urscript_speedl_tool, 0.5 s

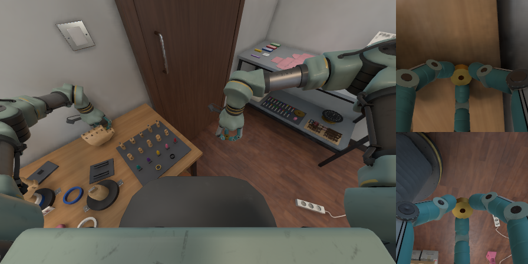R 124 460 335, 1 100 0, 91 -1 42, 19, tips 0 -16 146, 15 9 146, -16 9 146. L -526 573 468, -5 100 4, -88 -6 47, 19, tips 0 17 146, 16 -9 146, -15 -8 146. Base. Head 0 52. Camera 590, 0 79 61, 100 0 0

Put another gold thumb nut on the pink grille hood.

speedl(in_tool([0.047, -0.005, -0.005, 0.00, 0.00, -0.67]), a=5) # right
rq_move(249) # right
set_thumb([0.000, 0.000, 0.000]) # right
set_index([-0.001, 0.002, -0.003]) # right
set_middle([0.000, 0.000, 0.000]) # right
speedl(in_tool([-0.002, 0.008, -0.131, 0.00, 0.00, 0.00]), a=5) # left
rq_move(247) # left
set_thumb([0.000, 0.000, 0.000]) # left
set_index([0.000, 0.000, 0.000]) # left
set_middle([-0.001, 0.000, 0.002]) # left
set_base([0.000, 0.000, 0.000])
set_head([0.00, 0.00])
